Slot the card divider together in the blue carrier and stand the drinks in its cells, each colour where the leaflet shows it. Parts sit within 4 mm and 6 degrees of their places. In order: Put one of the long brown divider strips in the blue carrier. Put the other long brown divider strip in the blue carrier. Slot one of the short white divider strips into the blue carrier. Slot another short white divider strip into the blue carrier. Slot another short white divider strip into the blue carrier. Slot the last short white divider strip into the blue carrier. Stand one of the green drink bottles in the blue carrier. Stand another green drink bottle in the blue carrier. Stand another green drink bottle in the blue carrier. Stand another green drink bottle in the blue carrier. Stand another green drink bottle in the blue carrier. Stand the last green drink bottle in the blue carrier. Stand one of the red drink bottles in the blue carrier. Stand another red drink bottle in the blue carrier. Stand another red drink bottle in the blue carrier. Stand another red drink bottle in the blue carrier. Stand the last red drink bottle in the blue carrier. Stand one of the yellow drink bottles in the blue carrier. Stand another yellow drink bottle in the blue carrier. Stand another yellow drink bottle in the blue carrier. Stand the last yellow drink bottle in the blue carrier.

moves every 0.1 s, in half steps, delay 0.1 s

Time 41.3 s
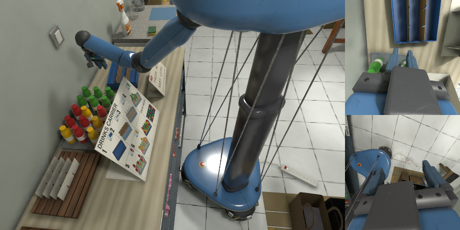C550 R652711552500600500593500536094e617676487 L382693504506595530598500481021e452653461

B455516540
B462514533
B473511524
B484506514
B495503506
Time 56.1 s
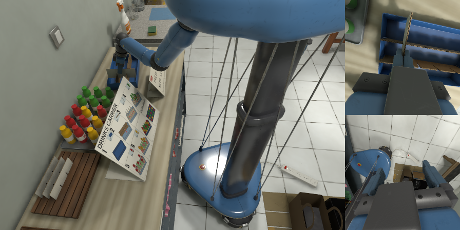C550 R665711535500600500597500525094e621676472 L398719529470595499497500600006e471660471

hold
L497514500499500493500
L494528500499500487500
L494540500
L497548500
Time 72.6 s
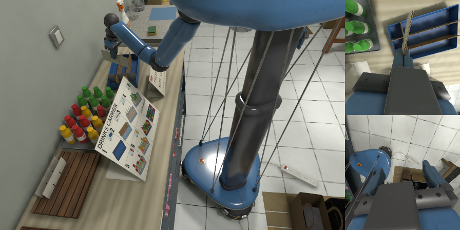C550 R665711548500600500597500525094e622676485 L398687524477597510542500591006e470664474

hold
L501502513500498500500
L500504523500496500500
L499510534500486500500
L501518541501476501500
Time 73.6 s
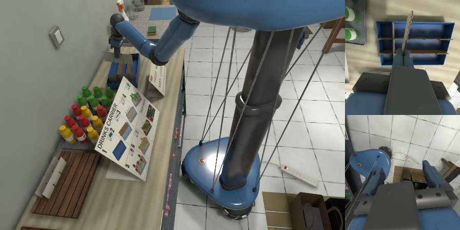C550 R665711548500600500597500525094e622676485 L398697538473596503511500599006e470660482

L501544530499478501500
L502536523500488500500
L501524516
L501512507
hold
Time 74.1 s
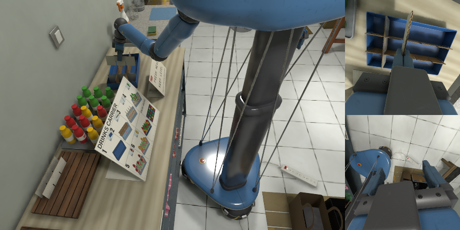C550 R665711548500600500597500525094e622676485 L399706545472596499498501600006e470657487

hold
hold
hold
L499522499
L500542497
L504544499
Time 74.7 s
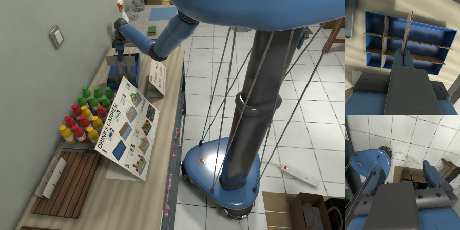C550 R665711548500600500597500525094e622676485 L399710544472596499498501600006e470658487

L508538500500500500500
L506530500500500492500
L500526500500498486500
L496520499500498483500
L496516499500500486500
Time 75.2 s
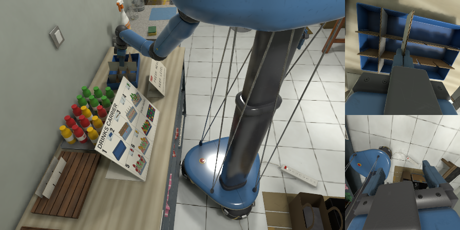C550 R666711548500600500597500525094e622676485 L399717544477597499497500600006e468656488

L497510500500502492500
hold
hold
hold
L496510499500500506500
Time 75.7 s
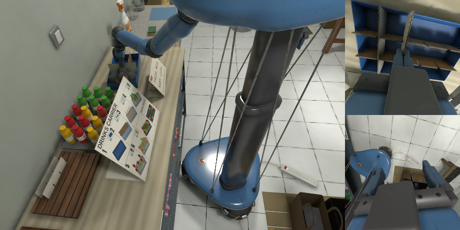C550 R665711548500600500597500525094e622676485 L399719544484599499498501600006e465653489

L490524498500500511500
L493538498498500510500
L497546500
L497540500
L499526499500500500511
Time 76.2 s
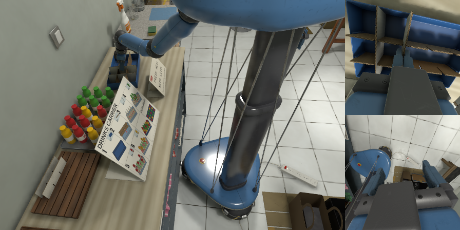C550 R666711548500600500597500525094e622676485 L398726544478598499498501600006e465653489

L499514499
hold
hold
hold
hold
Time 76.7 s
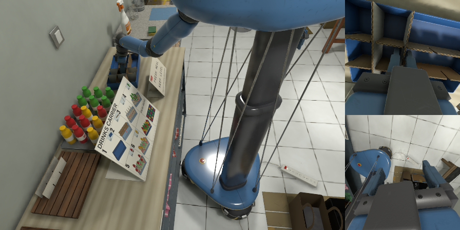C550 R665711548500600500597500525094e622676485 L398730544478598499498501600017e465653490

hold
hold
hold
L500476500
L497452497500500500504
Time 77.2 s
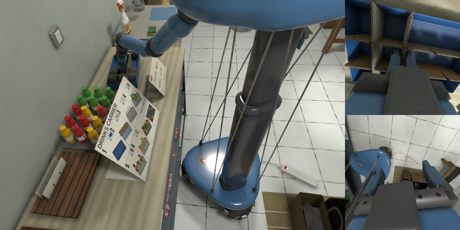C550 R665711548500600500597500525094e622676485 L398729544478598499498501600017e465653490

L492434486501506501500
L485426470500514500500
L478432457500524500500
L474448453500532500500
L474464453500536500500
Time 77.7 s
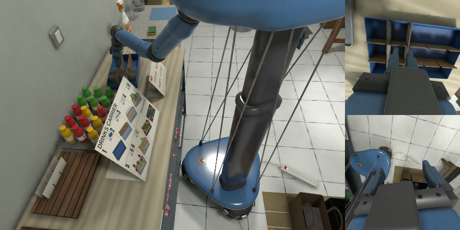C550 R665711548500600500597500525094e622676485 L394712539477597502508500600021e467657484

L475472457500538500500
L477476459499538501500
L478478460500536500500
L478478457500536500500
L477480456500538500500
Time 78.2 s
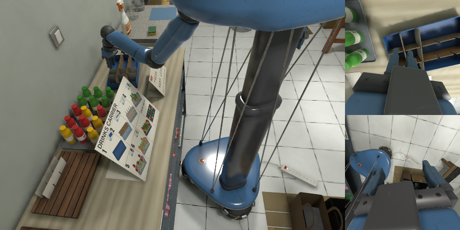C550 R665711548500600500597500525094e622676485 L388704527479597509542500591021e465660476

L477482456500538500500
L477482456500538500500
L477484456501536501500
L477484456501536501500
L477484456500538500500
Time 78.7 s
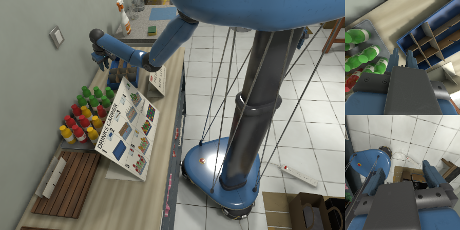C550 R665711548500600500597500525094e622676485 L381699514483597517571500570021e461660470

L477486456500538500500
L478490454500536500500
L477490453499536501500
L477490453500538500500
L478492454500538500500
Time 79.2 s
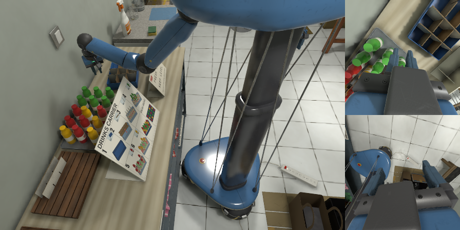C550 R665711548500600500597500525094e622676485 L375696502490597522591500541021e455657464

L477492453501536501500
L477494450500536500500
L475494449500538500500
L473498446500536500500
L467502434500532500500
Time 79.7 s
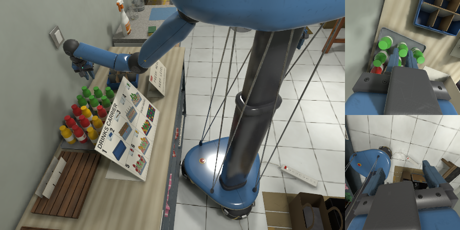C550 R665711548500600500597500525094e622676485 L368694489498597524600500506021e446652458

L464504429500526500500
L471506444500514500500
L481506463
L492504483
hold
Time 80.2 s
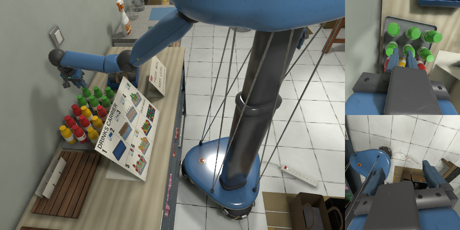C550 R665711548500600500597500525094e622676485 L361696473504597525599500487021e438644452

hold
hold
B499500500
L499500499 B496501500
B490504500
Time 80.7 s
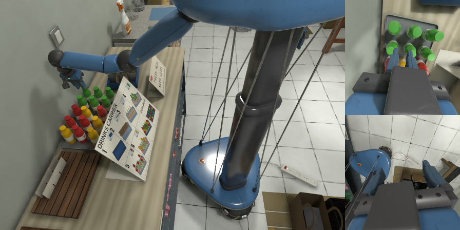C550 R665711548500600500597500525094e622676485 L360696473503597524599500487021e438643452

B483507500
B476509500
B470511500
B464513500
B459515500
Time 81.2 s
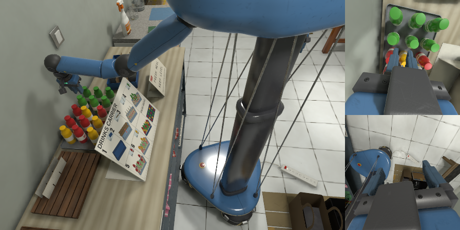C550 R664711538500600500597500525094e621676474 L359696462503597524599500487021e437643441

B455517500
B451519500
B447520499
L500500497 B445521499
B443521500
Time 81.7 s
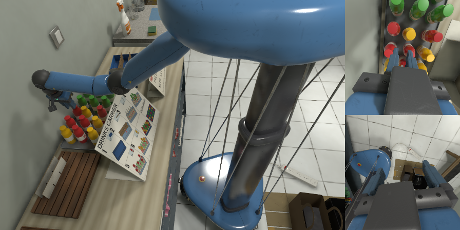C550 R661711510500600500597500525094e618676447 L356696435503597524599500487021e434643413

B442521500
B442521500
B443521500
B445521500
B448520500
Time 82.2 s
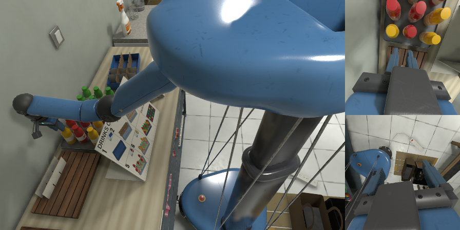C550 R658711476500600500597500525094e614676413 L353696401503597524599500487021e430643380

B451519500
B455517500
B460515500
B465513500
B471511500
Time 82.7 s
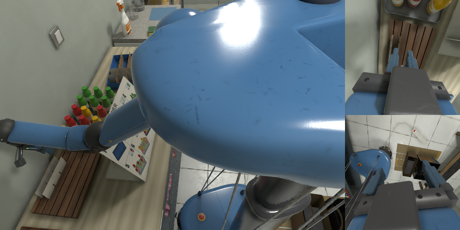C550 R655711447500600500597500525094e611676385 L349696372503597525599500487021e427643352

B477508499
B484506500
B490504500
hold
hold
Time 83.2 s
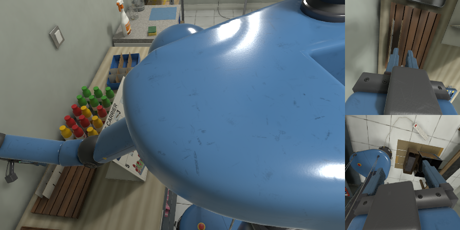C550 R653711435500600500597500525094e610676373 L348696360503597525599500487021e426643339

hold
hold
hold
hold
R500500497 L500502497
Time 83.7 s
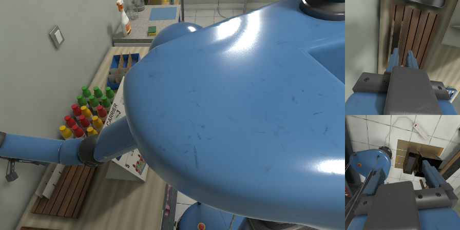C550 R654711436500600500597500525094e610676373 L348696361503597524599500487021e426643340

R500512500e500512500 L500512500e500512500
R500528503e500528500 L501528501e500528500
R499542501e500538500 L501540501e500538500
R500550500e497540497 L499550501e500540500
R501548499e499540499 L500548500e500540500
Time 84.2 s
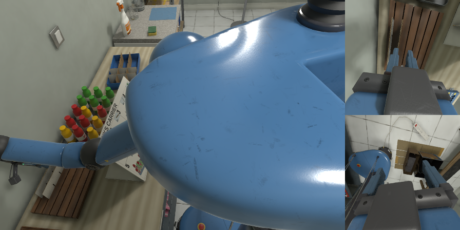C550 R654717436500600500597500525094e610681373 L348702361503597524599500487021e426649339

R501538499e500540500 L500538500e500540500
R500536500e500540500 L500534500e500540500
R500538500e500540500 L500538500e500540500
R500532500e501540501 L500532500e500540500
R500518500e503532503 L500518500e500532500
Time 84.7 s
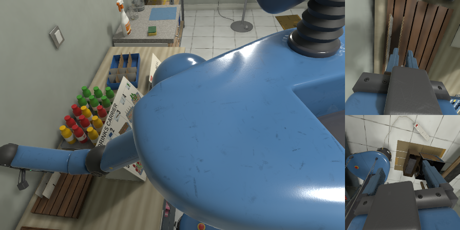C550 R654729436500600500597500525094e610692372 L348713361503597524599500487021e426660340

hold
hold
hold
hold
L500504500
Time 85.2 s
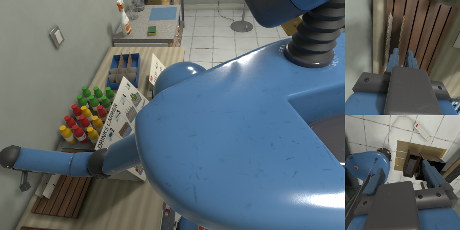C550 R654731436500600500597500525094e610696373 L348716361503597524599500487021e426664340

L491518503
L483534508500502500500
L487546507
L496552501500500500479
L499542499
